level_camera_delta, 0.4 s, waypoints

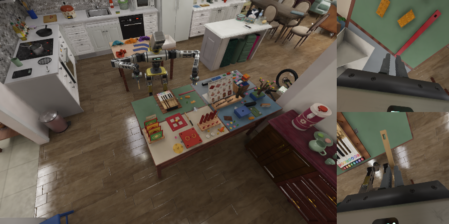R -325 1126 1278, 0 100 0, -98 0 -22, 8. L 370 1236 1385, 14 99 -8, -75 15 64, 15. Base. Camera 1407, 2 80 60, 100 -3 0

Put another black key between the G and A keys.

R499500500500500500492 L500500500 B500500375
